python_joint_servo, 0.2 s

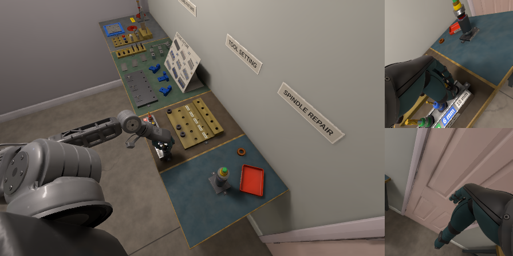R joints -1 70 49 135 86 -107 31, 344 -400 484, 0 0 -100, 100 0 0, 96, tips 15 -12 123, 21 106 124, 4 106 125, -13 107 122. L joints -60 31 38 124 72 -49 -41, 246 457 66, -1 1 -100, -93 36 1, 17, tips 16 -30 124, 24 -61 125, 5 -62 125, -10 -42 57. Torso joints 688. Base. Head 63 56. Camera 192 64 781, 25 50 -83, 89 -45 0
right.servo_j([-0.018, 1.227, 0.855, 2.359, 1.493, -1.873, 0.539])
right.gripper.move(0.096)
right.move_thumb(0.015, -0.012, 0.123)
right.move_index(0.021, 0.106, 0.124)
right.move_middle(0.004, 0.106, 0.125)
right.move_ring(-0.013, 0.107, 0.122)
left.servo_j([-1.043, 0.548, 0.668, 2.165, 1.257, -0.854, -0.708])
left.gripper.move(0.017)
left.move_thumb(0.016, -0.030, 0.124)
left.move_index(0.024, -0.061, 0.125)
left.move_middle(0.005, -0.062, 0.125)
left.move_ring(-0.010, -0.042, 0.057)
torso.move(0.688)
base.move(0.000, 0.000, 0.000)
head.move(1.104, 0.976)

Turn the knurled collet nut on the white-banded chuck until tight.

right.servo_j([-0.018, 1.228, 0.855, 2.360, 1.492, -1.872, 0.539])
left.servo_j([-0.910, 0.641, 0.665, 2.016, 1.518, -1.162, -1.246])
left.gripper.move(0.002)
left.move_thumb(0.019, -0.065, 0.109)
left.move_index(0.021, -0.045, 0.119)
left.move_middle(0.005, -0.045, 0.117)
left.move_ring(-0.010, -0.043, 0.056)
